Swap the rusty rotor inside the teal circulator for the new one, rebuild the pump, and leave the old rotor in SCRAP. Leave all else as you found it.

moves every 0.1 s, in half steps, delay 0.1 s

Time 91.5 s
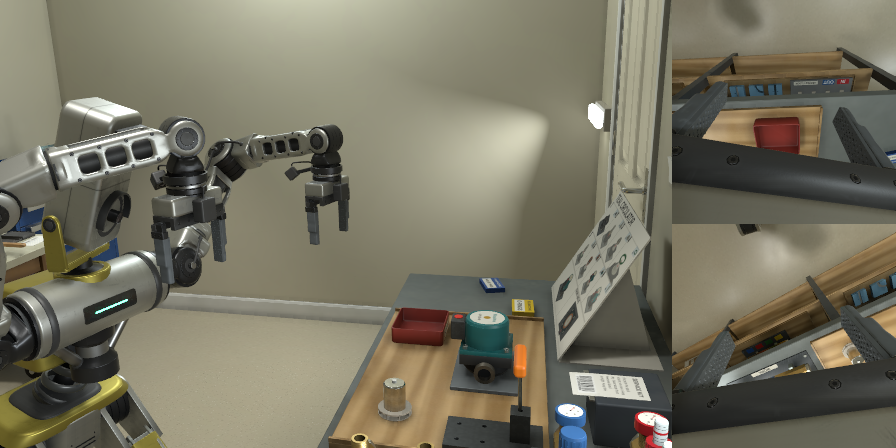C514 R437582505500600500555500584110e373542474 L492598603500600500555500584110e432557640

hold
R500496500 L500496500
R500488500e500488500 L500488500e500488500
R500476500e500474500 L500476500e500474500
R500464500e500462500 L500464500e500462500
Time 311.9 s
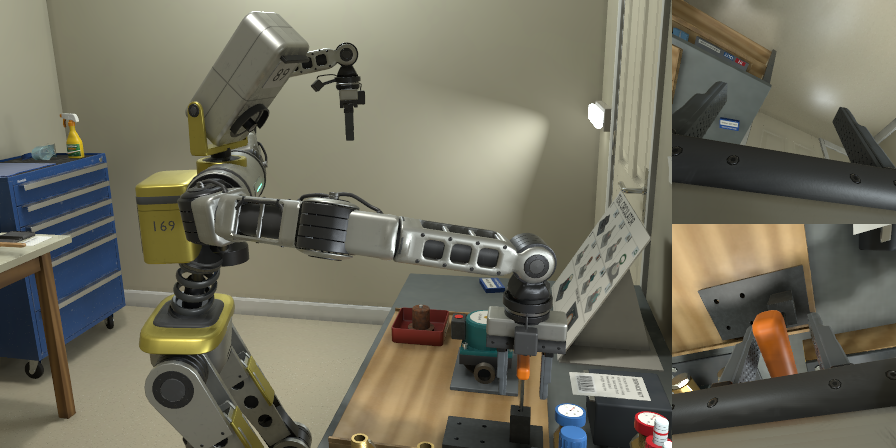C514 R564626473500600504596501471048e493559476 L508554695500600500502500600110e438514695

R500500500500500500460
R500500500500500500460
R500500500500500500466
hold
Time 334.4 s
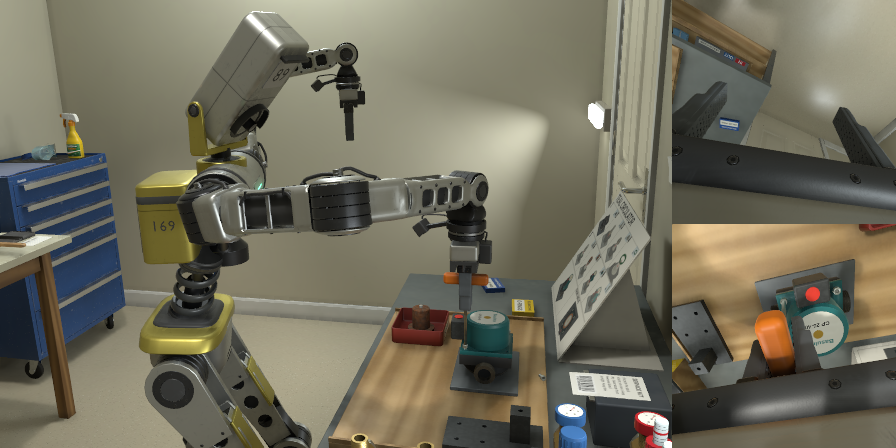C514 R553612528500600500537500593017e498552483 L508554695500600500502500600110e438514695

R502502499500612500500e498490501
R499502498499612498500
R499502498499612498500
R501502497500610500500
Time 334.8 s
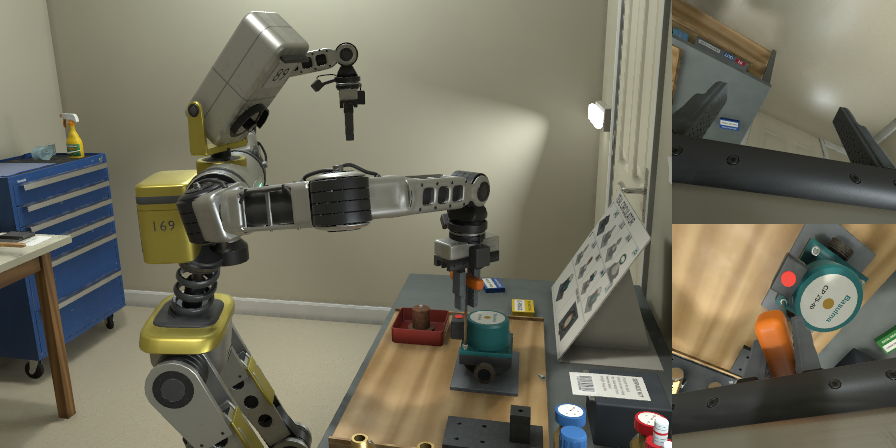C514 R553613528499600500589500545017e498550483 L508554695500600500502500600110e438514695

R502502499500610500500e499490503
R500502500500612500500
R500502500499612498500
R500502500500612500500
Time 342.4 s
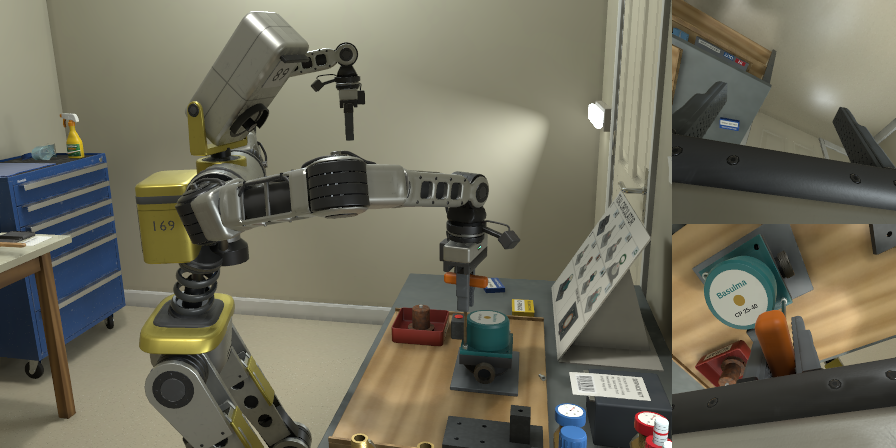C514 R553613528500600500442500419017e497545484 L508554695500600500502500600110e438514695

R500502500500610500500
R500502500500610500500e497486504
R500502500500612500500
R500502500498612501500
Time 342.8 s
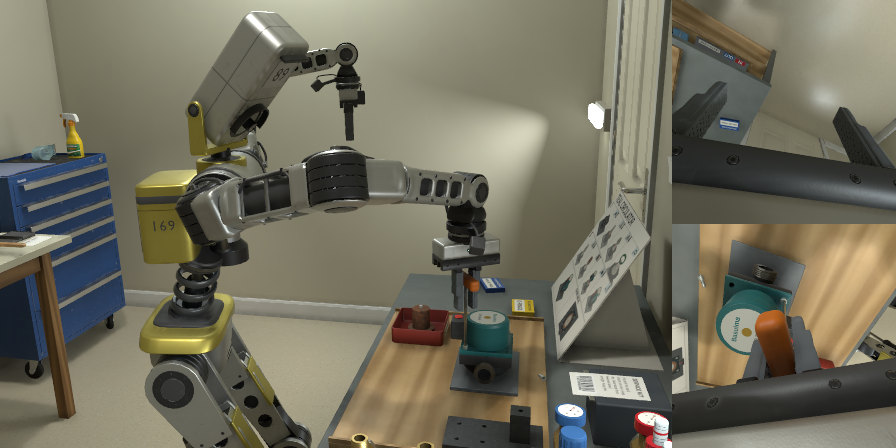C514 R553613528500600501403500476017e497543485 L508554695500600500502500600110e438514695

R500502500498612501500
R500502500500604500500
R500502500500566500500
hold
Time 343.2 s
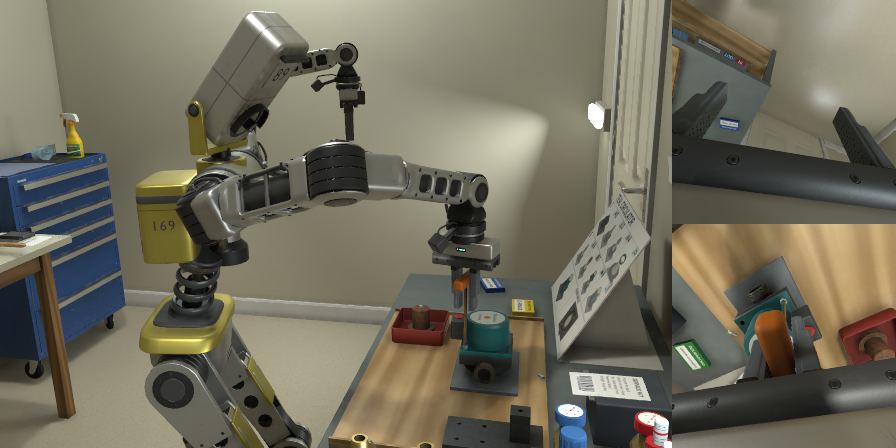C514 R553613528500600500419500559017e497541486 L508554695500600500502500600110e438514695

R500502500500504500500
hold
hold
R500494500500482500500
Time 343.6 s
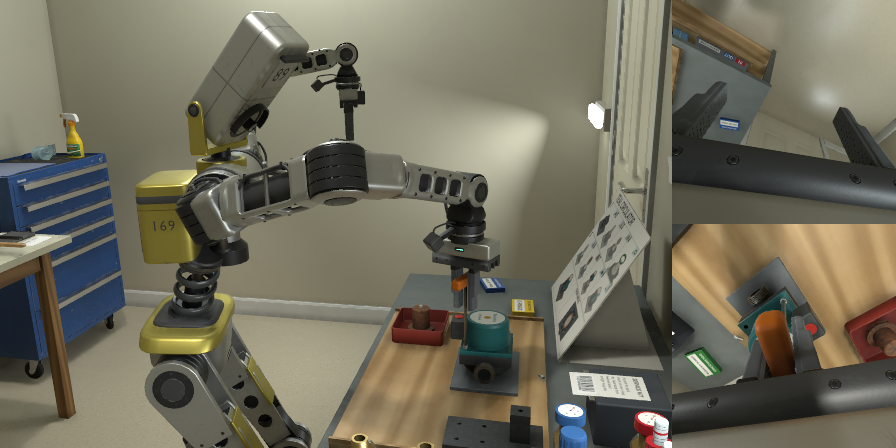C514 R553613528500600500422500563017e497540486 L508554695500600500502500600110e438514695

R500488500500462500500
R500488500500434500500e500498500
R500494500500410500500e500500500
R500498500500396500500
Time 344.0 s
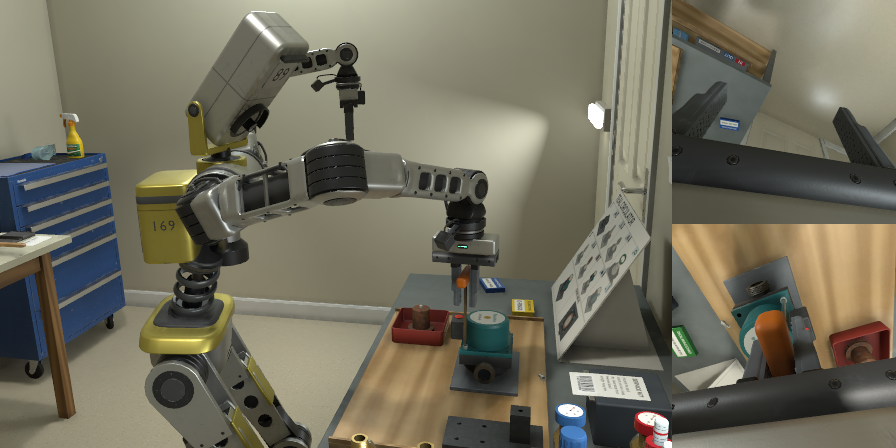C514 R553611528500600500405500532017e497540486 L508554695500600500502500600110e438514695

R500500500500394500500
R500500500500396500500
R499500498500396500500
R502500499500394500500
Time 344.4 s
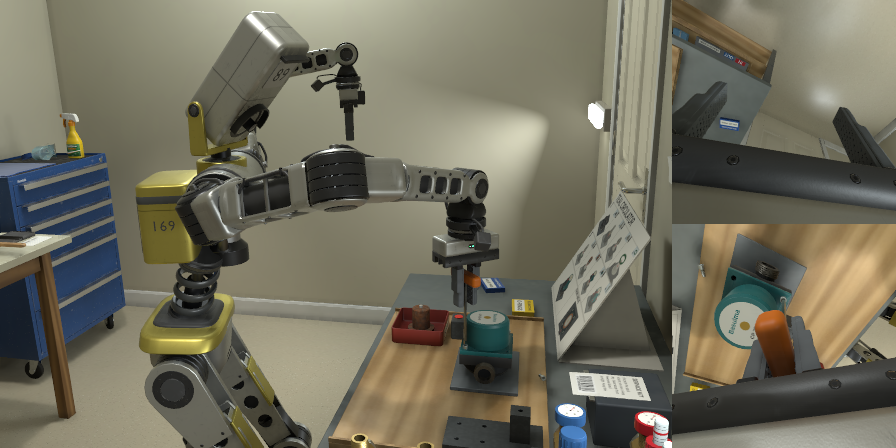C514 R553611528500600500410500457017e497543485 L508554695500600500502500600110e438514695

R500500500500394500500
R500500500500394500500
R500500500500394500500e499502498
R501500497500396500500
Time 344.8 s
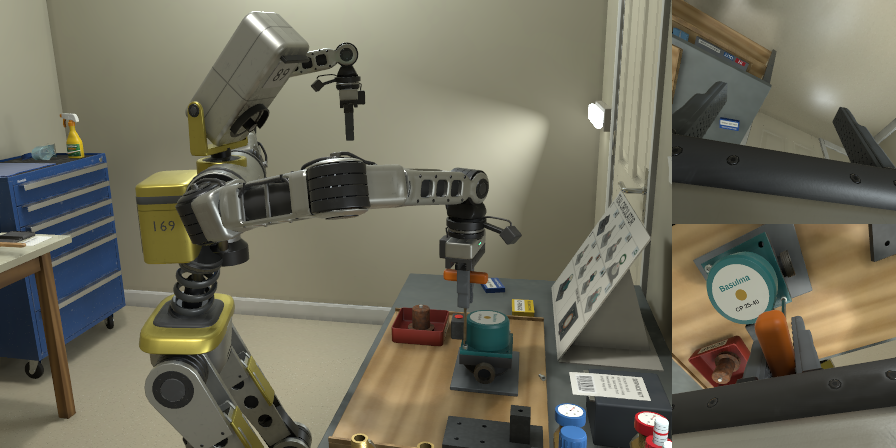C514 R553611528500600500457500410017e497546484 L508554695500600500502500600110e438514695

R502498499500396500500
R500500500500394500500
R500500500500394500500
R500500500500394500500
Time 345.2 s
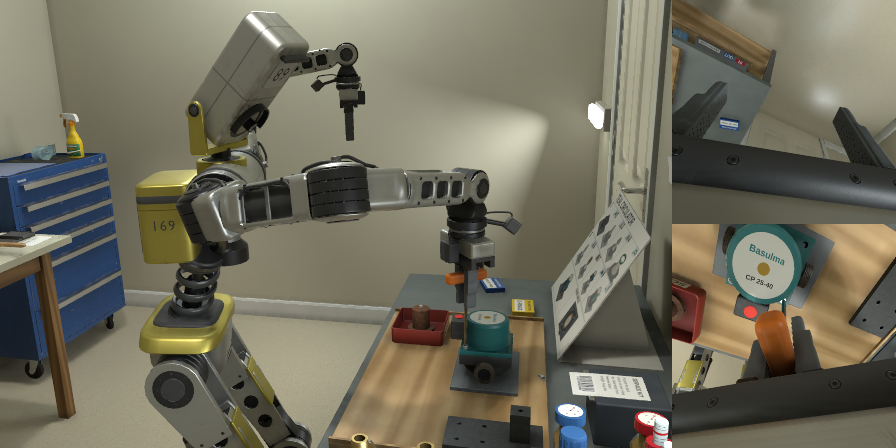C514 R553611528500600500542500409017e497547483 L508554695500600500502500600110e438514695

R500500500500394500500
R501500502500394500500e500502500
R500500500500396500500
R501500502500396500500
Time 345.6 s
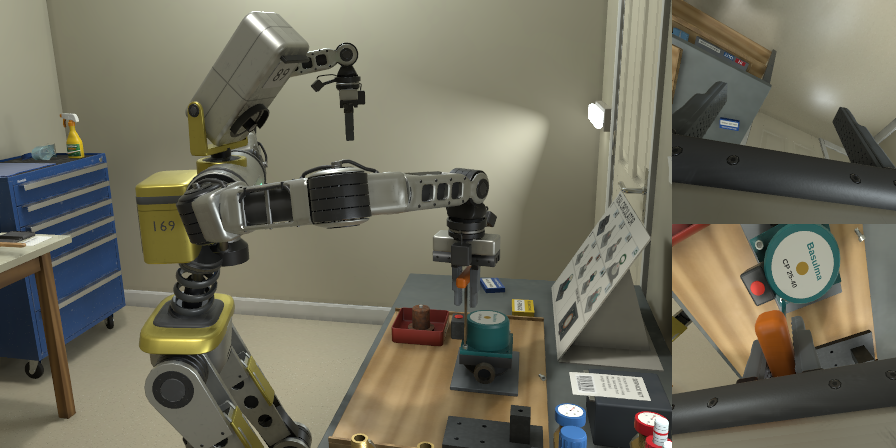C514 R553611528500600500593500464017e497549483 L508554695500600500502500600110e438514695

R500500500501394502500
R502500499501394502500
R500500500500396500500e499502498
R500500500500396500500
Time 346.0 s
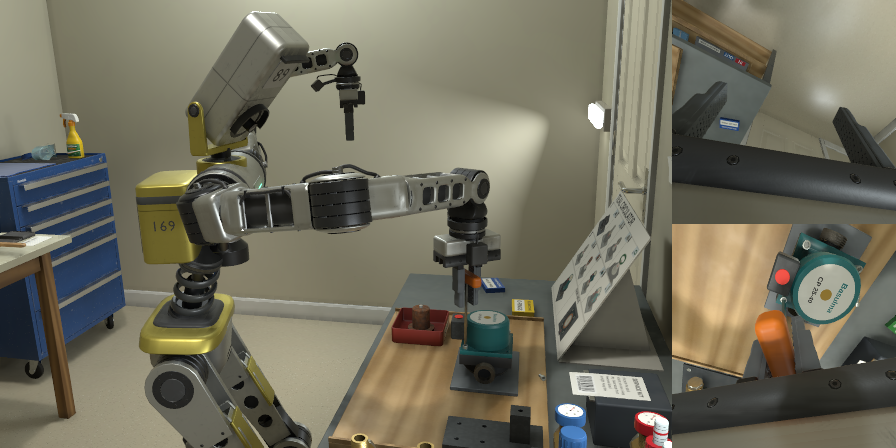C514 R554611528500600500592500540017e498551483 L508554695500600500502500600110e438514695

R500500500500394500500
R500500500500394500500
R500500500500398500500
R498508501500422500500
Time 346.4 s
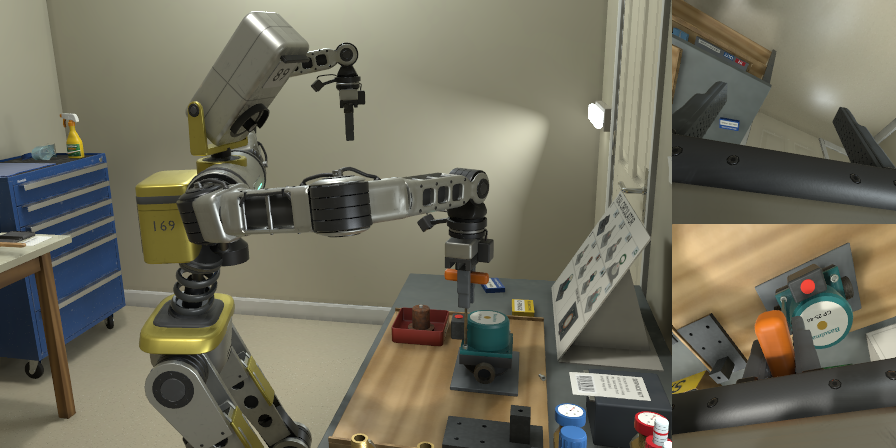C514 R554611528500600500538500592017e498552482 L508554695500600500502500600110e438514695

R498514501500450500500
R501510502500474500500
hold
hold
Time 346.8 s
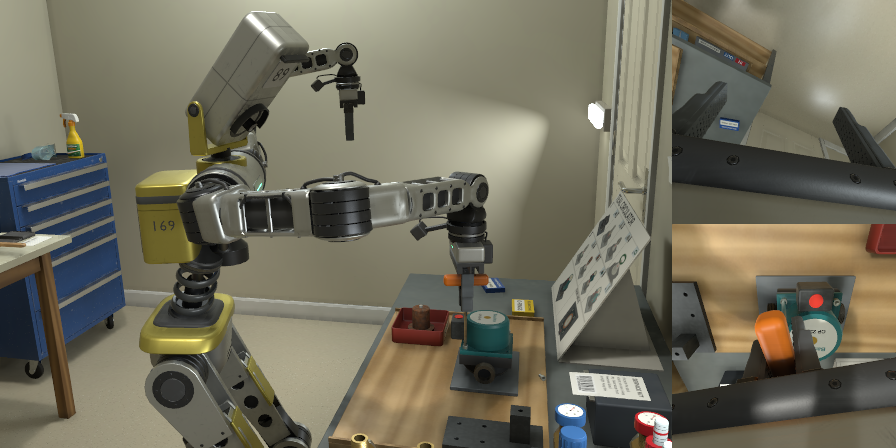C514 R553613528500600500506500600017e498554482 L508554695500600500502500600110e438514695

R500502500
R500502500500508500500e497492499
R500502500500542500500
R502502499500582500500
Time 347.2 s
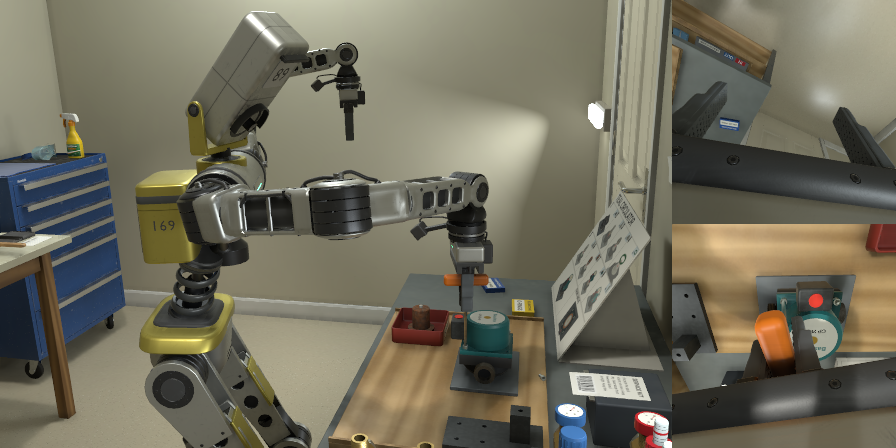C514 R553613528500600500512500599017e498553482 L508554695500600500502500600110e438514695

R502502499500602500500
R502502499500606500500
R500502500500606500500e497492499
R499502498499606498500
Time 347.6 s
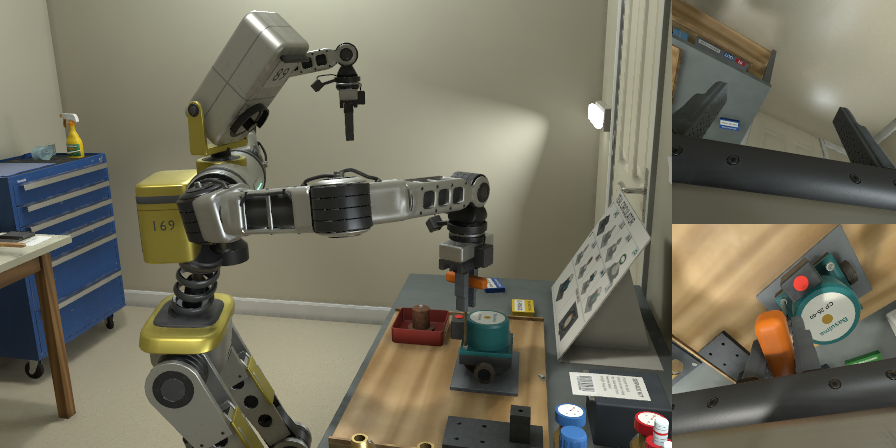C514 R553613528499600500575501566017e498552483 L508554695500600500502500600110e438514695

R499502498499606498500
R501502497500606500500
R501502497500606500500e498492501
R502502499500606500500
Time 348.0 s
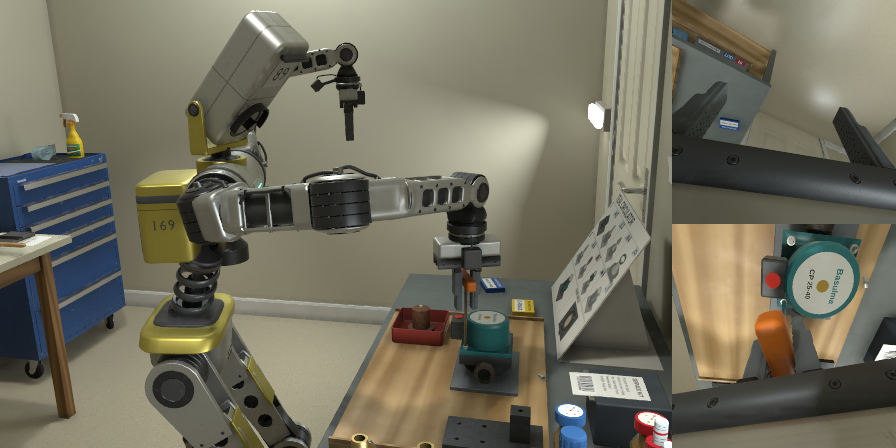C514 R553613528500600500600500495017e498551483 L508554695500600500502500600110e438513695

R500502500497606499500
R500502500497604499500
R499502498500604500500e498490501
R499502498500606500500
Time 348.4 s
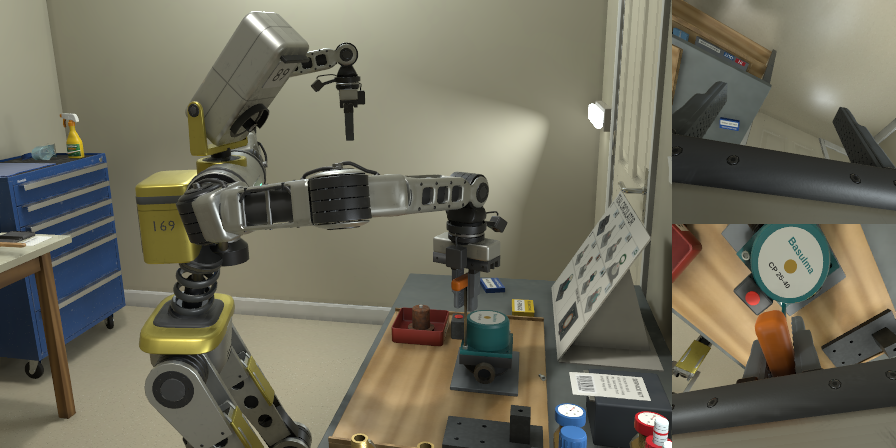C514 R553613528500600500568500427017e498549483 L508554695500600500502500600110e438514695

R499502498500606500500
R500502500498606501500
R500502500498606501500
R500502500498604501500e500488504
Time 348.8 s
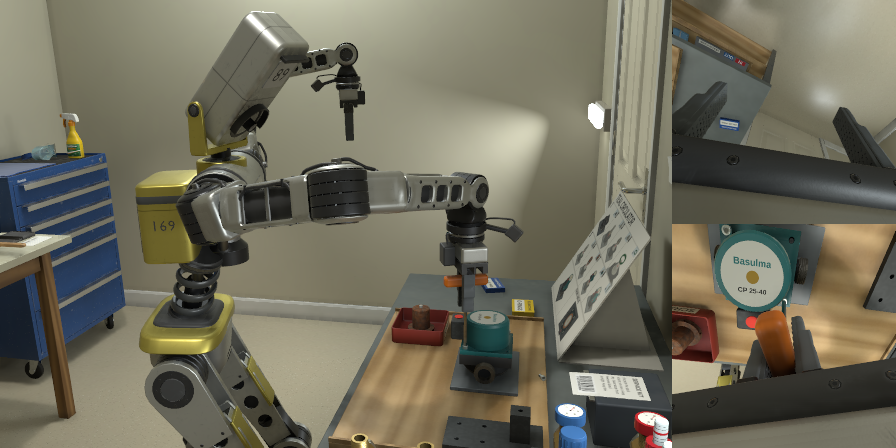C514 R553613528500600501507501400017e497548483 L508554695500600500502500600110e438514695

R500502500500604500500
R500502500498606501500
R500502500498606501500
R500502500500606500500e501486506
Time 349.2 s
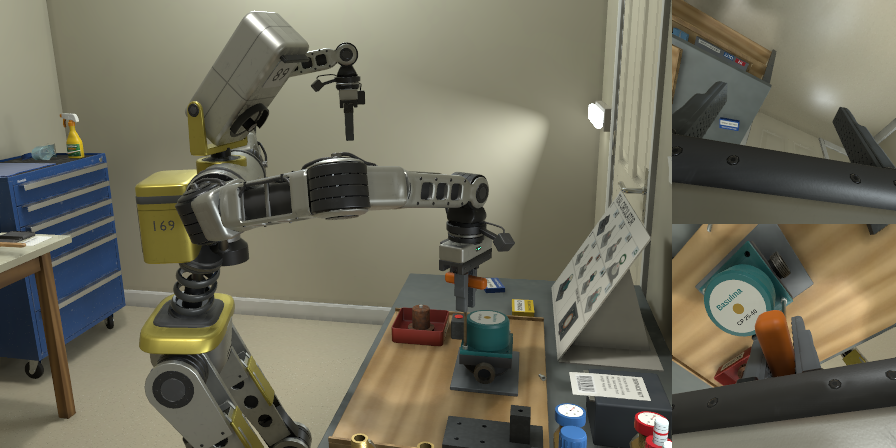C514 R553613528500600500428500431017e497546484 L508554695500600500502500600110e438514695

R500502500500606500500
R500502500500606500500
R500502500498606501500
R500502500500598500500
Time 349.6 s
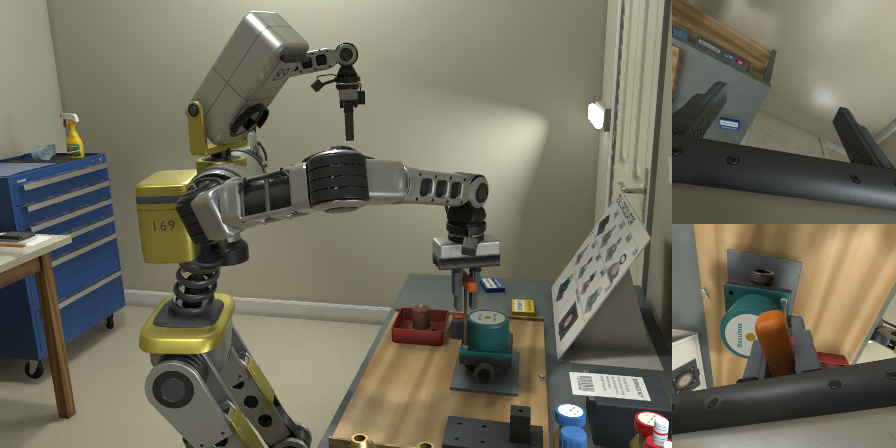C514 R553613528500600500400500500017e497543485 L508554695500600500502500600110e438514695

R500502500500564500500
hold
R500502500500508500500
hold
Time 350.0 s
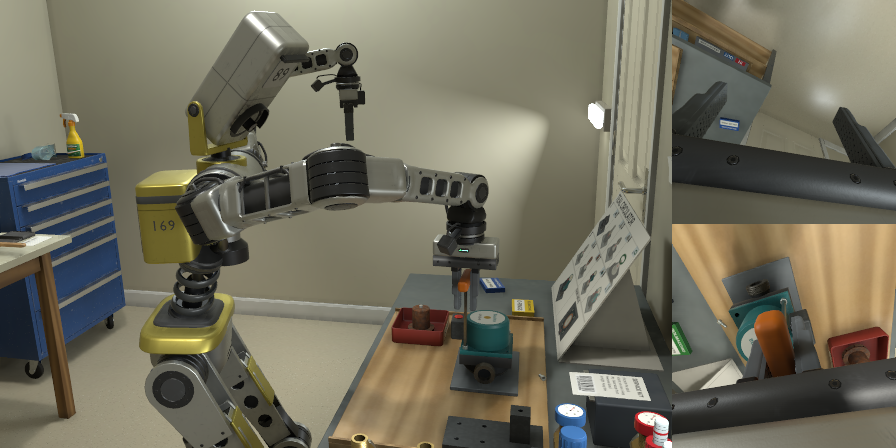C514 R553613528500600500406500535017e497542485 L508554695500600500502500600110e438514695

hold
R500502500500486500500
R500500500500470500500
R500494500500476500500
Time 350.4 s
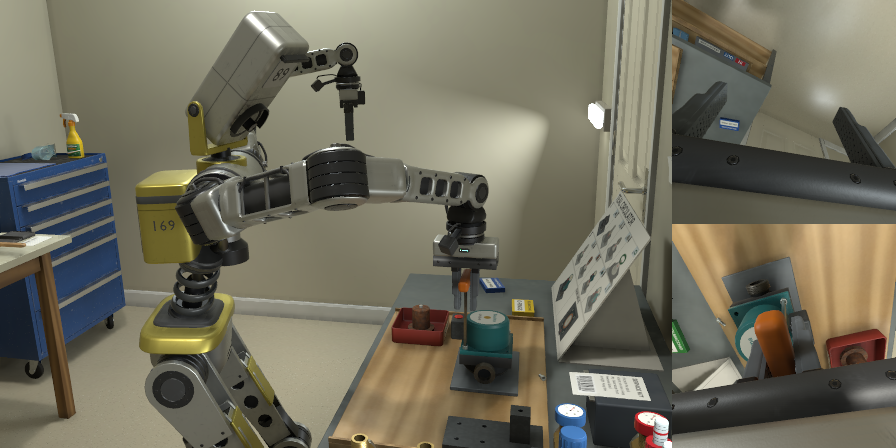C514 R553613528500600500405500530017e497542485 L508554695500600500502500600110e438514695

R500482500500484500500
R500468496500464500500
R502460486500434500500
R508466458500410500500e486496485
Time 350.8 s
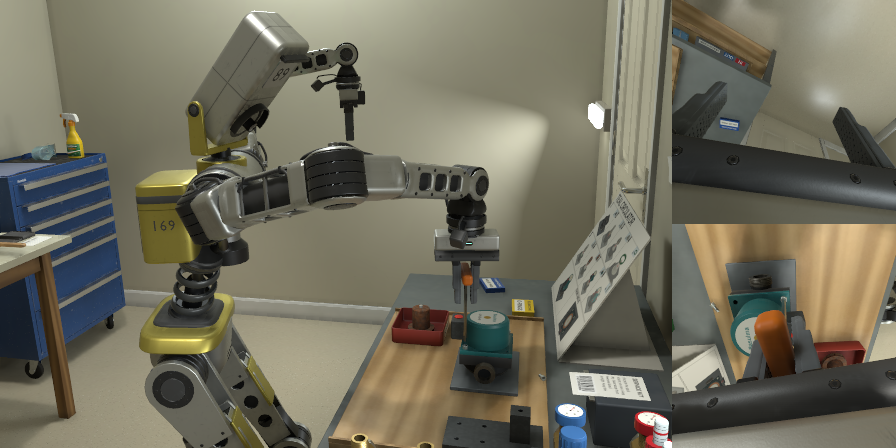C514 R553609527500600500400500506017e497542485 L508554695500600500502500600110e438514695

R515476430500396500500
R515488417500390500500
R516496414500390500500
R516500414500390500500
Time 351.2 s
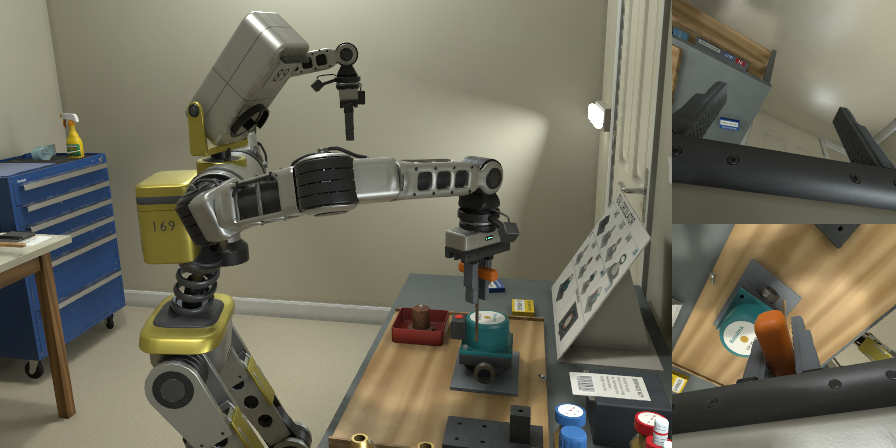C514 R556604513500600500423500436017e493543480 L508554695500600500502500600110e438514695

R517500416499390498500
R517502416499390498500e488510486
R516500414499390498500
R517500416500392500500
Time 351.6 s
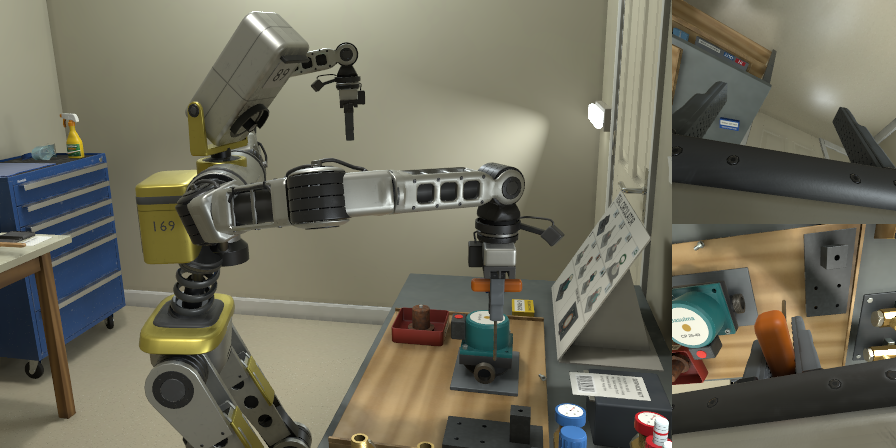C514 R559604495500600500493500400017e490547476 L508554695500600500502500600110e438514695

R516500419500394500500
R515510426500392500500
R513526436499388498500
R509536455497396499500
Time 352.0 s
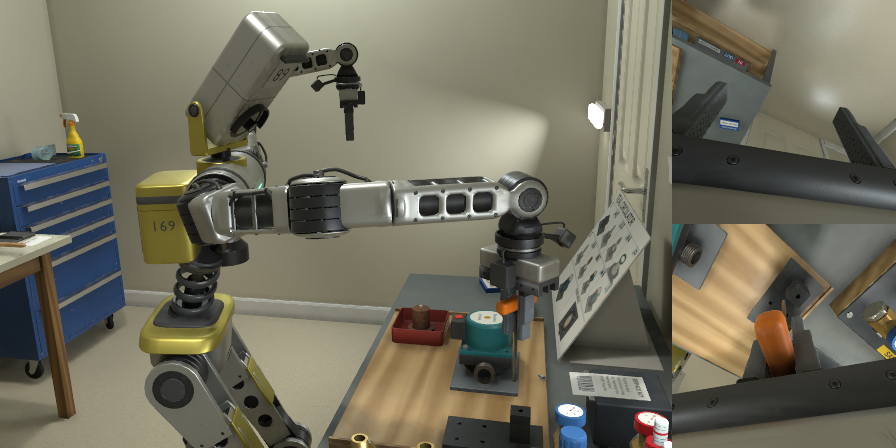C514 R563606478500600501565501424017e490550475 L508554695500600500502500600110e438514695

R506532479499412498500
R503526496500440500500
R500520500500472500500
R500518500
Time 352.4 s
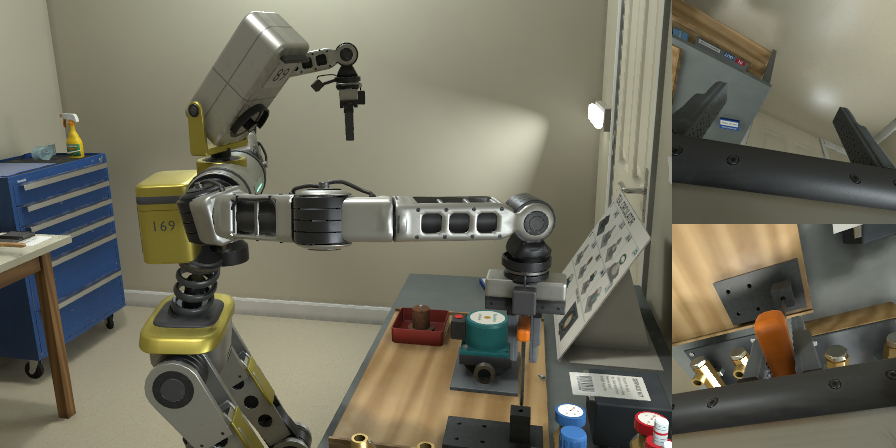C514 R564613474500600500595500470017e491555475 L508554695500600500502500600110e438514695

R498518501
R498514501
R500508500
hold
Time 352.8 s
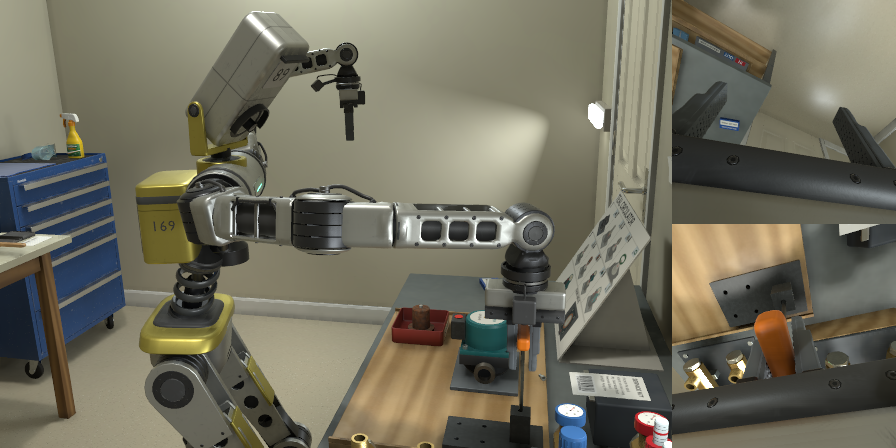C514 R563616474500600500596500470017e491556475 L508554695500600500502500600110e438514695

hold
hold
R501520502
R501540502
R500546500
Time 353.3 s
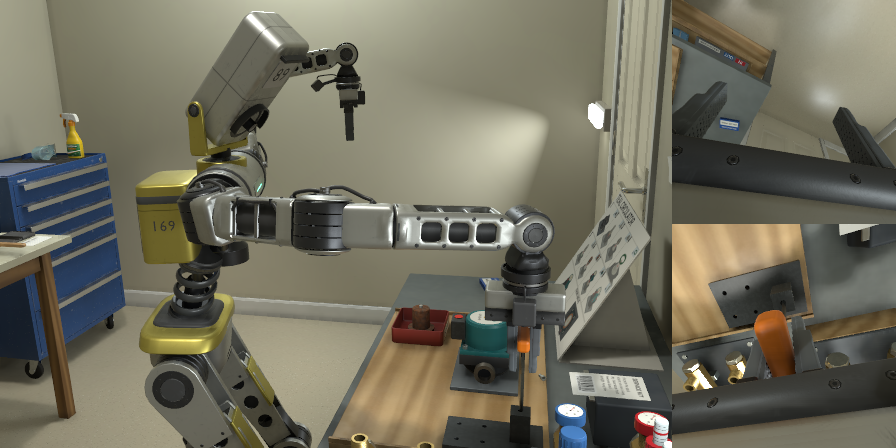C514 R563617474500600500596500470017e491557475 L508554695500600500502500600110e438514695

R500536500e505510502
R500526500e504504503
R500516500
hold
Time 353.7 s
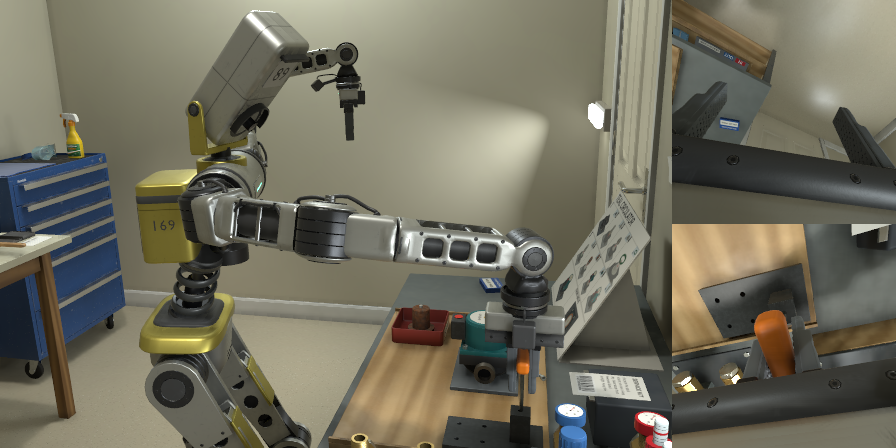C514 R564626474500600500596500470017e492559475 L508554695500600500502500600110e438513695

hold
hold
R500500500500500500531
hold
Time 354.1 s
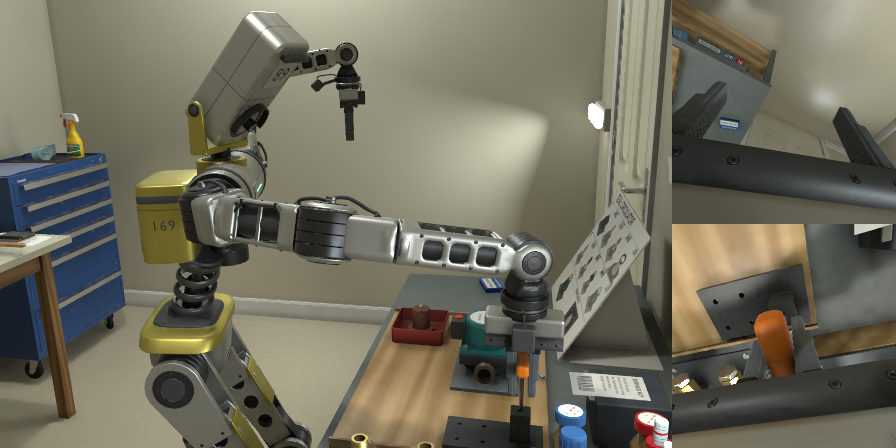C514 R563626474500600500596500470017e492560475 L508554695500600500502500600110e438514695

hold
hold
R500486500
R500458500
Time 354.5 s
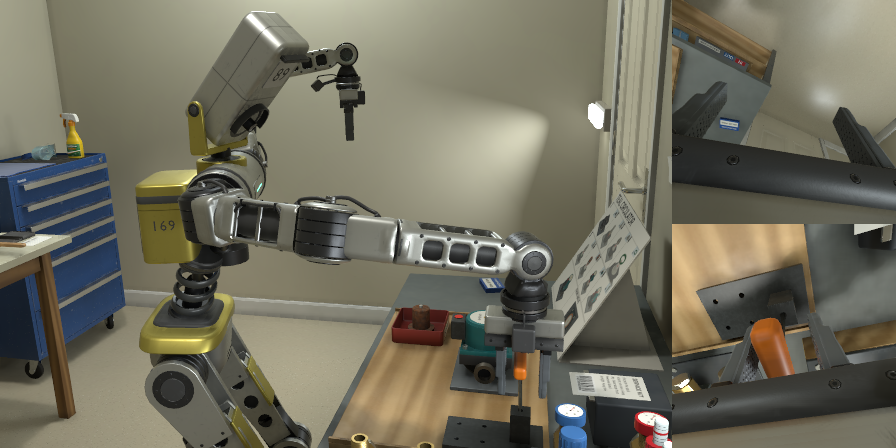C514 R563626474500600500596500470048e492560475 L508554695500600500502500600110e438514695

R500430500
R500412500
R503416514503496501500
R509432540507488501500
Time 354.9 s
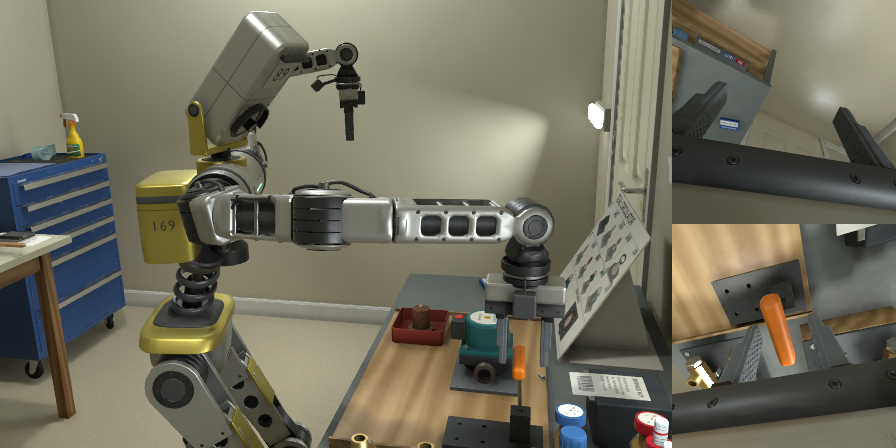C514 R563611474500600500596500470048e491555475 L508554695500600500502500600110e438514695

R514460565513480498500
R517486581516476497500
R517502590517474498500
R518506591517474498500
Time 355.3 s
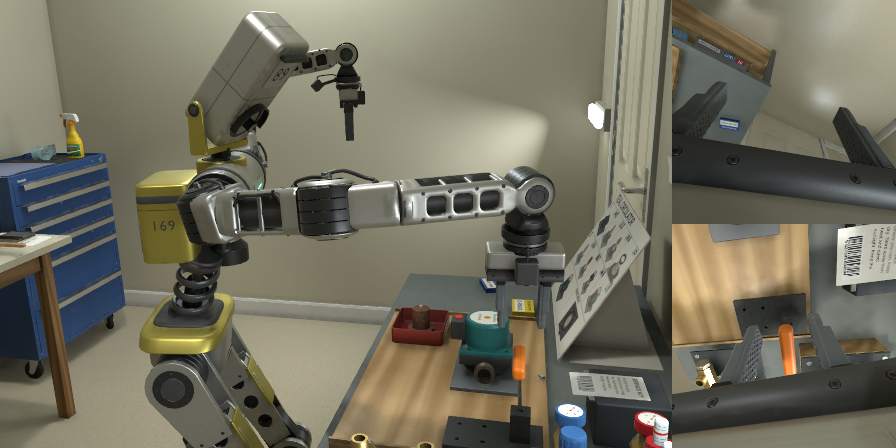C514 R566604488501599510599501485048e493552478 L508554695500600500502500600110e438514695

R515504580517476498500
R510504557513482498500
R507502532508490498500
R503502514
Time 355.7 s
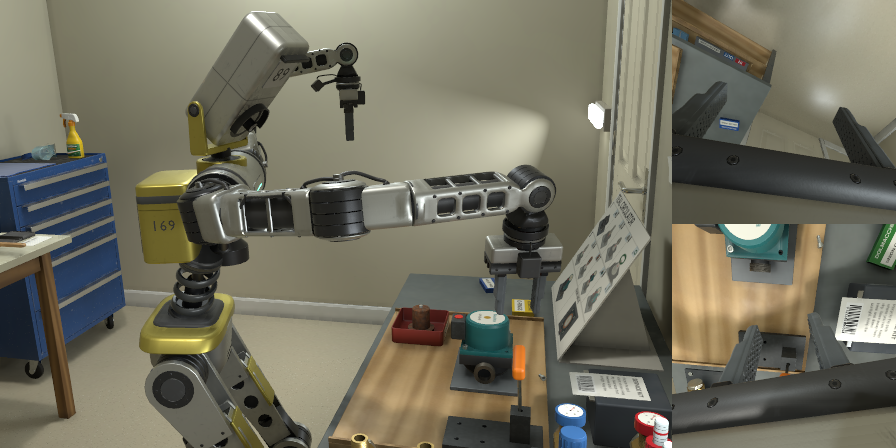C514 R569605503500598520600500501048e498553482 L508554695500600500502500600110e438514695

hold
hold
hold
R500500496 B499500501
R501500493 L496500502 B498500505
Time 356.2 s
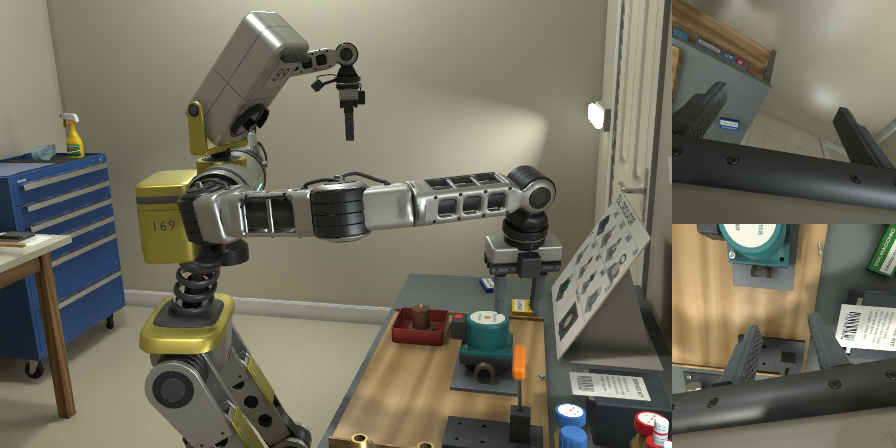C514 R569605504500598521600500501048e498554483 L508554695500600500502500600110e438514695

R502498490500502500500 L492500506500498500500 B496500510
R504498489 L487500511500496500500 B495500514
R504500485500504500500 L485500510500496500500 B493500517
R502500479500506500500 L486500508 B493500519
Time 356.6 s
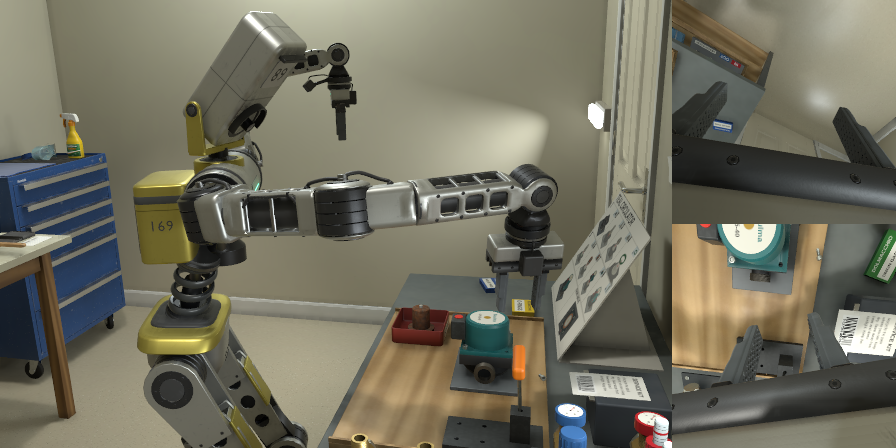C514 R571605506499598521600500503048e499554485 L501554699500600500497500600110e432514695

R499500474500506500500 L489500505500498500500 B493500519
R498500470500506500500 L494500502 B493500518
R497500471500506500500 L502500499 B494500515
R493500471e488494485 L507500495 B496500510
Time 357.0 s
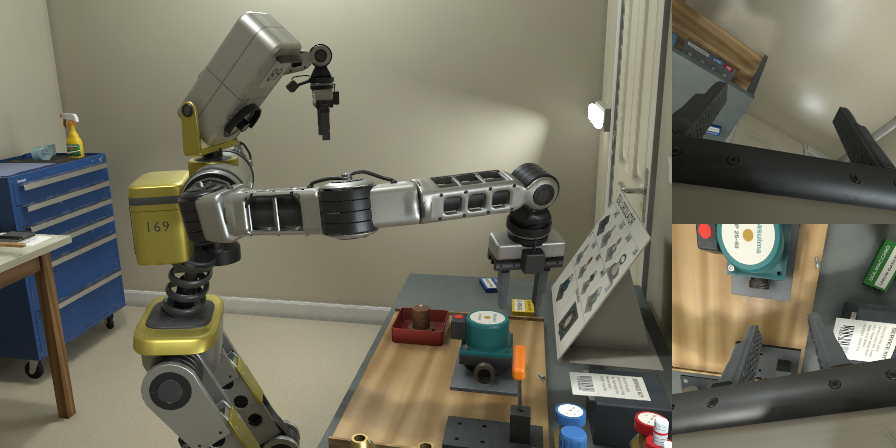C514 R572605509499598521600500504048e501554487 L490554703500600500490500600110e421515696

R490500474500504500500 L514500492500502500500 B498500505
R488502474498506501500 L517500489500504500500
R490502478 L514500493500504500500 B500500502
R491500482500504500500 B500500504
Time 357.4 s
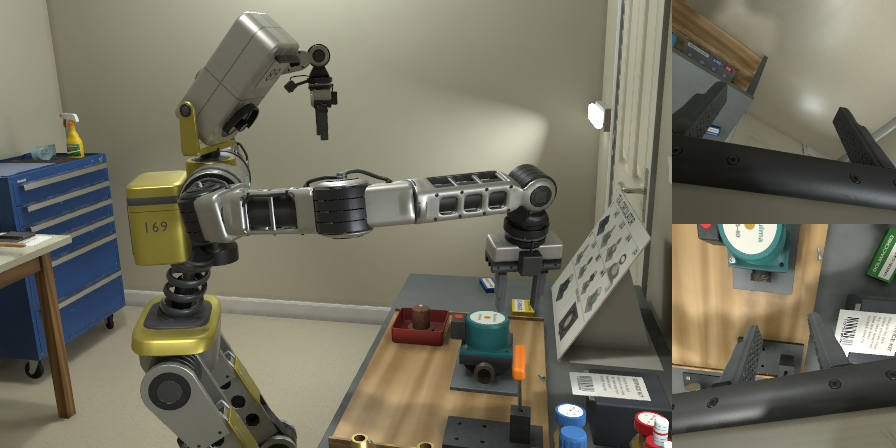C514 R570605505499598521600500502048e499553485 L490554702500600500490500600110e420514695

R494498489 L500500500 B500500506
R494498489 L494500502 B500500507
R493500488500502500500 L493500505500498500500 B500500510
R492500484500504500500 L493500505 B500500512
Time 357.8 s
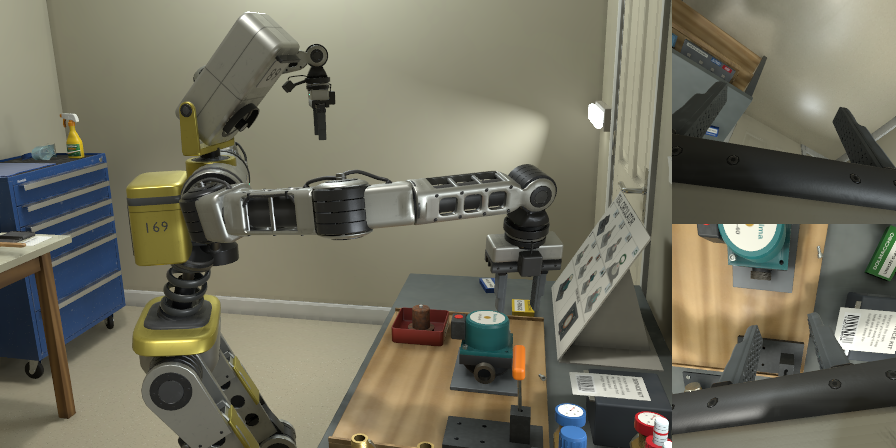C514 R570605505499598521600500503048e499553484 L488554704500600500489500599110e418514695

R490500482500504500500 L491500505 B500500513
R488500477500504500500 L492500503500498500500 B500500514
R485500473500504500500 L492500502 B500500516
R485500471500506500500 L492500502 B500500518
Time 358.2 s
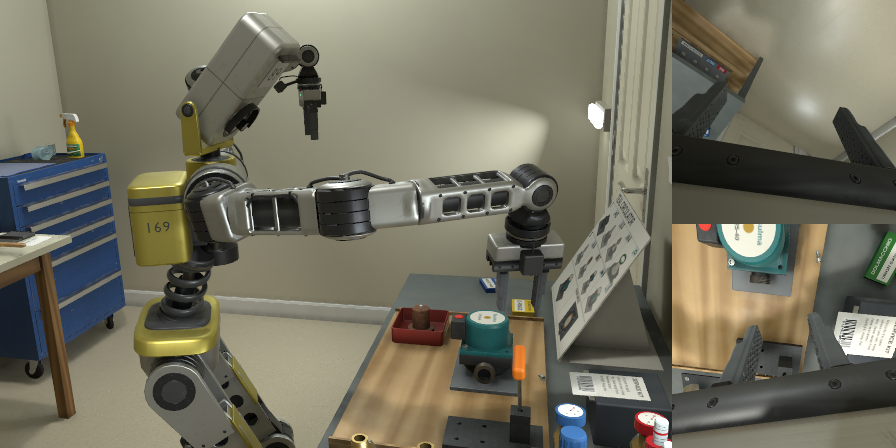C514 R571605507499598521600500503048e500554484 L481554707500600500483500599110e413515695

R483500470500506500500 L493500504500498500500 B500500520
R480500466500506500500 L495500504 B500500521
R479500460500508500500 L496500501 B500500521
R479500456500510500500 L496500501 B500500522
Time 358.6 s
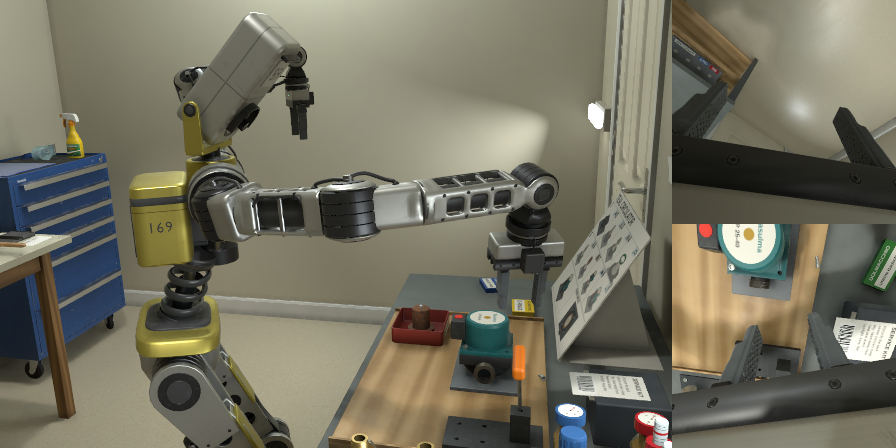C514 R572605509499598521600500505048e501554483 L474554711500600500477500597110e405515695

R477500456500508500500 L496500501 B500500523
R476500456500508500500 L497500503 B500500524
R475500454500510500500 L496500501500498500500 B500500524
R475500452500510500500 L498500500 B500500524
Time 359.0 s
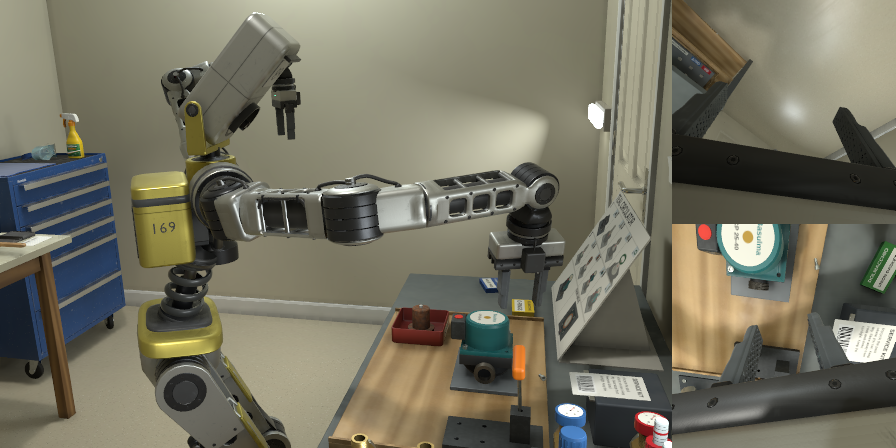C514 R572605509499598521600500505048e502555482 L464554714500600500471500596110e397516693

R474500449500510500500 B500500524
R473500449500510502500 B500500525
R474500451500510502500 L498500500 B500500525
R475500450500508500500 B500500524
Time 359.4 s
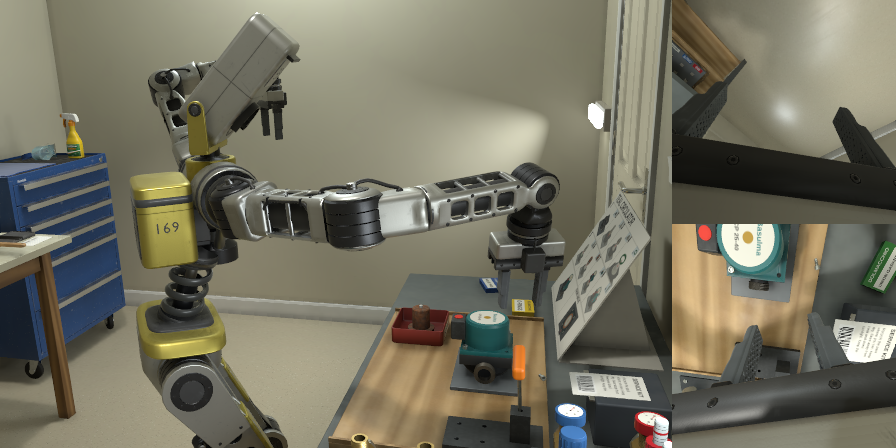C514 R572605509499598521600500505048e503556481 L453554717500600500462500593110e389516691

R474500448500508500500 L500500500 B500500523
R473500450500510500500 B500500523
R476500453500510500500 L502500500 B500500523
R477500455498510500500 L502500500 B500500522
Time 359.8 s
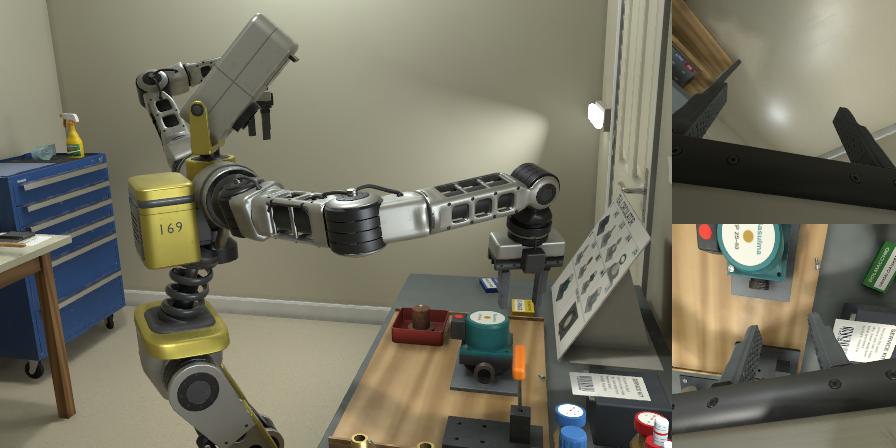C514 R572605509499598521600500505048e503558480 L445554718500600500457500590110e381516688

R475500454498508500500 L504500500 B500500520
R476500454500508500500 L506500500500502500500 B500500519
R477500456500508500500 L506500500 B500500518
R479500459500508500500 L504500500 B500500517
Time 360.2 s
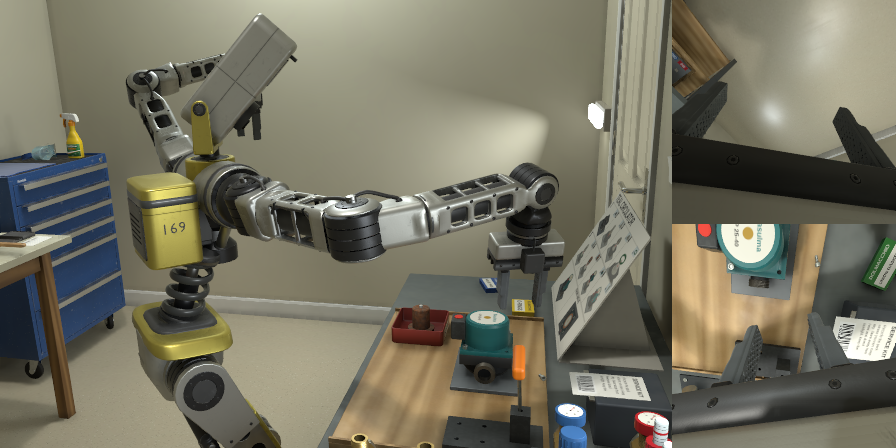C514 R572605508499598521600500505048e503560480 L437554720500600500452500587110e375516686

R480500463500508500500 L504500498 B500500515
R482500465500506502500 L506500498500502502500 B500500514
R484502469500506502500 L508500499 B500500512
R486502473500506500500 L508500501500502500500 B500500510
